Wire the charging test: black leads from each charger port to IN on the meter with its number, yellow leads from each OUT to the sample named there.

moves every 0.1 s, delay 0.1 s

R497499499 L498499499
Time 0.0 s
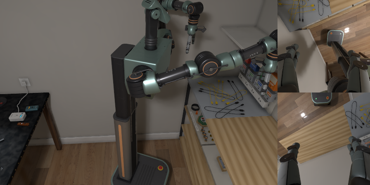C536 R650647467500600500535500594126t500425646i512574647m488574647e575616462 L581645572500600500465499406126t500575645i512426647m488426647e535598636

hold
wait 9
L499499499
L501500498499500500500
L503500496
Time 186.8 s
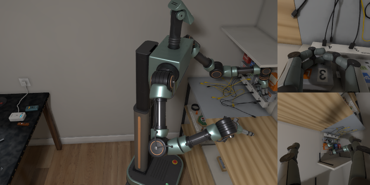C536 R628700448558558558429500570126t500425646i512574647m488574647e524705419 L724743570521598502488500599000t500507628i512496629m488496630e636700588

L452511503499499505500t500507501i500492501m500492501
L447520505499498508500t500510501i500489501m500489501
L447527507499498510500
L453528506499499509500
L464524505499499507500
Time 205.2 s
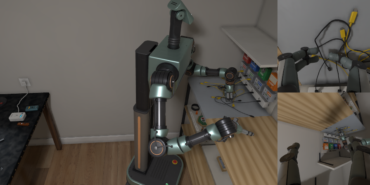C536 R627700448558558558429500570126t500425646i512574647m488574647e525705419 L675760581510599500503500600017t500517627i512483629m488483629e600714620

L545500509500488501500t500501502i500501502m500500502
L546501509500487500500t500498499i500503500m500503500
L540501509500489500500t500503502i500498502m500498502
L533501508500491500500m500499501
L522503506
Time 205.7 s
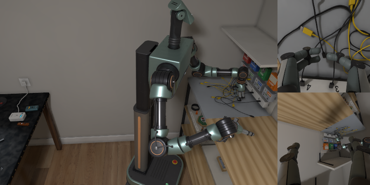C536 R628700448558558558429500570126t500425646i512574647m488574647e524705419 L696761585508600501483500599016t500516629i512484630m488484630e616711610

L513505503500498499500
L505504502501499499500
hold
L499499500
hold
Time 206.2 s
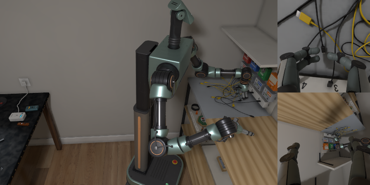C536 R627700448558558558429500570126t500425646i512574647m488574647e524705419 L700763586509600502481500598017t500517629i512483631m488483631e619711607

hold
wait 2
L499507500498494505500
L500515499497489510500
L500518498497488511500
L500517499497490509500
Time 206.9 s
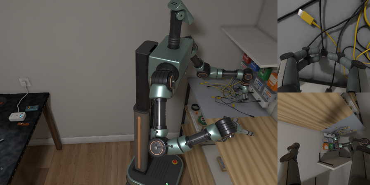C536 R627700448558558558429500570126t500425646i512574647m488574647e524705419 L700768585498600499470500595017t500517629i512483631m488483631e623709603

L499513500498494505500
L499509500
L498504500
Lt500501501
hold
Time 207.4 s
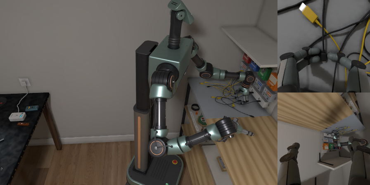C536 R627700448558558558429500570126t500425646i512574647m488574647e524705419 L700772585494600497465500594017t500517629i512483631m488484630e626708600

hold
hold
Lm500498502
hold
Lt500502501
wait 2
L498500501m500497503
L498499501t500497501i500504500m500502502
L498499501t500495500i500505500m500504501
Lt500495500i500505500m500505500
Lt500496500i500505500m500505500
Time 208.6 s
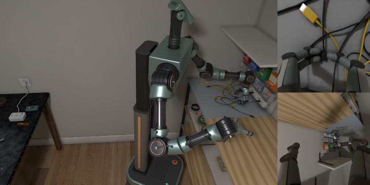C536 R627700448558558558429500570126t500425646i512574647m488574647e524705419 L700771585494600497465500594009t500514630i512488631m488488631e625708601

Lt500497500i500505500m500505500
Lt500502500i500505500m500499500
Lt500496497i500504498m500504498
Lt500488492i500509494m500510494
Lt500481487i500514490m500516491
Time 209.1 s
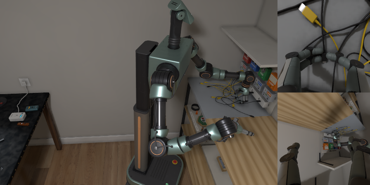C536 R627700448558558558429500570126t500425646i512574647m488574647e524705419 L700772585494600497465500594005t500513629i512491631m488489630e625708601

Lt500481487i500515490m500517490
hold
hold
L499489501i500515490
L500477500
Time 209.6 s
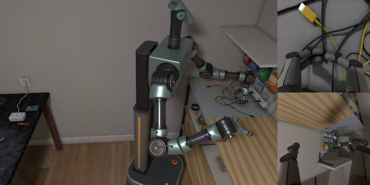C536 R627700448558558558429500570126t500425646i512574647m488574647e524705419 L700770585493600497465500594002t500510628i512492630m488489631e625708601

L502463498500502499500
L505454493501504498500
L512451485502509494500t500483488i500515490m500518489
L519453477502513491500
L526460471502515490500
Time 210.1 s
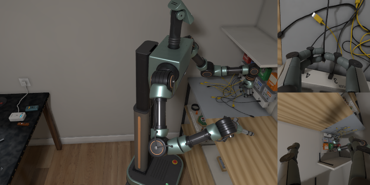C536 R627700448558558558429500570126t500425646i512574647m488574647e524705419 L705749580501600500476500597002t500510628i512492630m488489632e629705600

L531468469502515490500
L534482476502512492500
L532498487501507495500
L526507496
L517509501
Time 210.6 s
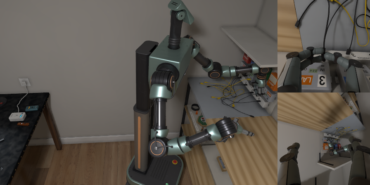C536 R628700447558558558429500570126t500425646i512574647m488574647e524705419 L722742570512599501493500600002t500510628i512492631m488489632e638698587

L509505502
hold
hold
hold
hold
